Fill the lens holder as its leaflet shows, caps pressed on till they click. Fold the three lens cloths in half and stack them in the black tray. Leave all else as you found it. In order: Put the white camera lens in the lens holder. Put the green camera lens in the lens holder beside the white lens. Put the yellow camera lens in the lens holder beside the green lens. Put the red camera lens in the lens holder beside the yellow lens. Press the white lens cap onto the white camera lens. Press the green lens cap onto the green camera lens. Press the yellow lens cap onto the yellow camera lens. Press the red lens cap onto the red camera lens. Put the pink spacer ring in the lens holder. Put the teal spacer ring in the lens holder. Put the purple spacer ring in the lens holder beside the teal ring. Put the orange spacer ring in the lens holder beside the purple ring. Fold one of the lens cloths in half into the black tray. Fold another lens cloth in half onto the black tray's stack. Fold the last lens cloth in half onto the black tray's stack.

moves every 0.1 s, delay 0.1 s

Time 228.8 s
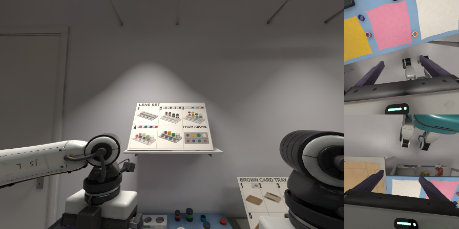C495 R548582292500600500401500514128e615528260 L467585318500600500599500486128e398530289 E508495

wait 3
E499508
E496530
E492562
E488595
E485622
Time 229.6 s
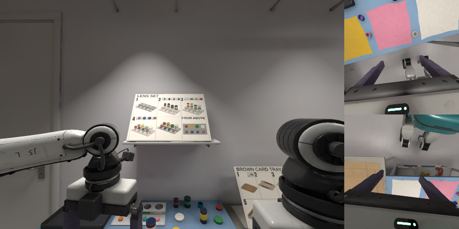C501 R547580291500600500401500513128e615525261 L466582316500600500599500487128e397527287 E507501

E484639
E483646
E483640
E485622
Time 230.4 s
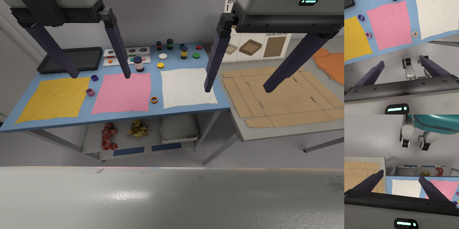C561 R540556298500600500400500501128e610502276 L455559313500600500600500499128e391504275 E500561

hold
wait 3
E500499
E488485
E465458
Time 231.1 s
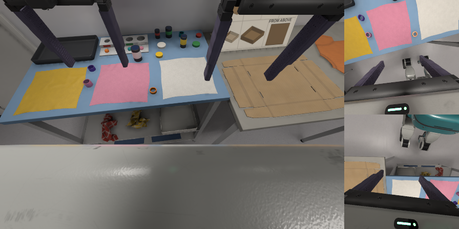C562 R539555298500600500400500500128e610501276 L455558313500600500600500500128e391503275 E500562

E439427
E421405
E420403
E436422
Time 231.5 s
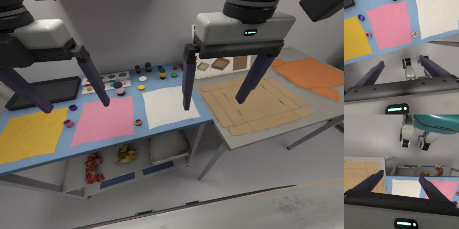C545 R521562302500600500403500475128e595508299 L436565295500600500597500525128e383510242 E485544

hold
hold
hold
hold
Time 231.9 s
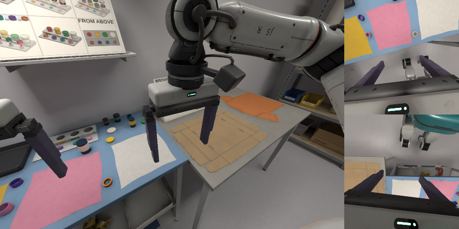C532 R508567303500600500409500459128e581513313 L425570281500600500591500542128e382515221 E475532

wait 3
B500500501
B500500506
B500500514
B500500522
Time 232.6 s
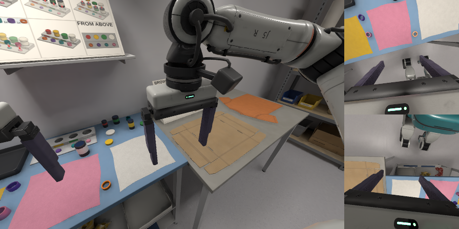C532 R507567303500600500409500458128e581513313 L425570281500600500591500542128e382515220 E475532

B500500530
R499500500 B500500538
L499500499 B500500545
B500500551
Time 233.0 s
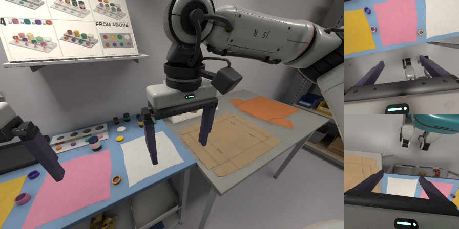C532 R507567303500600500409500458128e578513315 L425570281500600500591500542128e382515218 E475532

B500500557
B500500563
B500500569
B500500573
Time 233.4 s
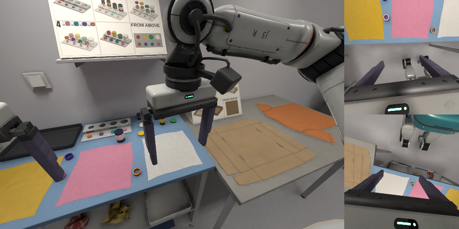C532 R507567303500600500409500458128e577513315 L425570281500600500591500542128e382515216 E475532

B500500576
B500500579
B500500581
R499500500 B500500582
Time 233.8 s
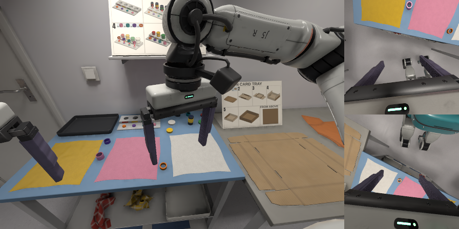C532 R507567303500600500409500458128e577513315 L425570281500600500591500542128e382515216 E475532

L500500499 B500500582
B500500582
B500500580
B500500578
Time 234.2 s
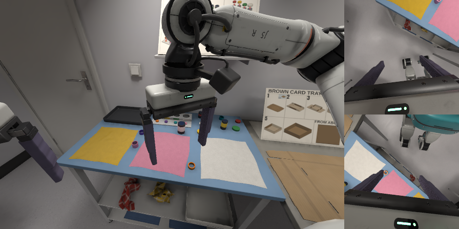C532 R507567303500600500409500458128e577513315 L425570281500600500591500542128e382515216 E475532

B500500575
B500500572
B500500567
B500500562
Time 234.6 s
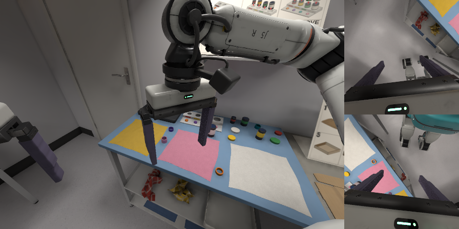C532 R507567303500600500409500458128e580513313 L425570281500600500591500542128e382515220 E475532

R501500500 L500500501 B500500556
B500500550
B500500544
B500500536
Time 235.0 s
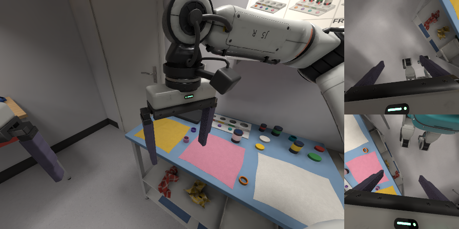C532 R507567303500600500409500458128e579513314 L425570281500600500591500542128e382515218 E475532

L501500500 B500500528
R501500500 B500500520
B500500513
L500500501 B501500505
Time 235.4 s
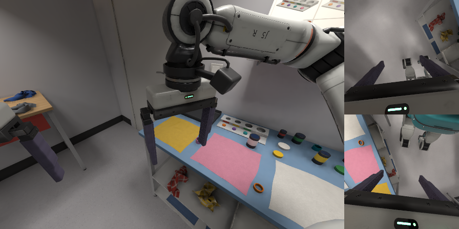C532 R507567303500600500409500458128e580513313 L425570281500600500591500542128e382515220 E475532

B510500500
B525500499
B540500500
B550500501
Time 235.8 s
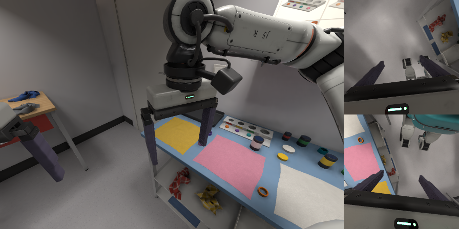C532 R507567304500600501409500458128e580513314 L425570281500600501591500542128e382515221 E475532

B553500500
B550500500
B542500500
B529500500
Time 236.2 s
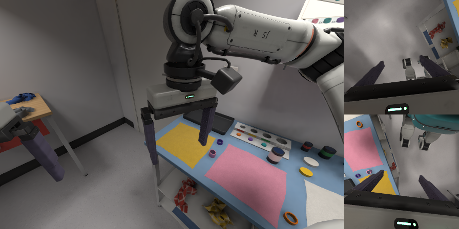C532 R507567303500600500409500458128e580513315 L425570281500600500591500542128e381515222 E475532

B512500500
B502500495
B501500486
B505500475
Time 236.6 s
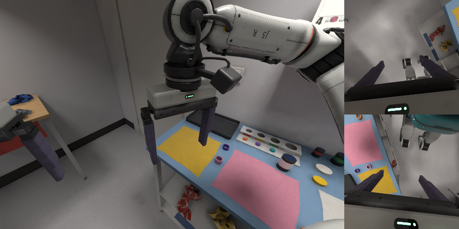C532 R507567303500600500409500458128e581513313 L425570281500600500591500542128e382515220 E475532

R500501502 L500501502 B509500465
L501500501 B512500456
R501500500 B514499447
R501500500 B516499439
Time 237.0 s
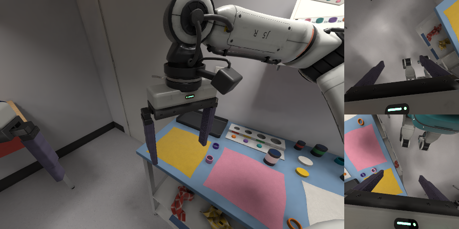C532 R507567303500600500409500458128e583513313 L425570281500600500591500542128e382515224 E475532

B517499433
L500500501 B518499428
B519499424
B520499422
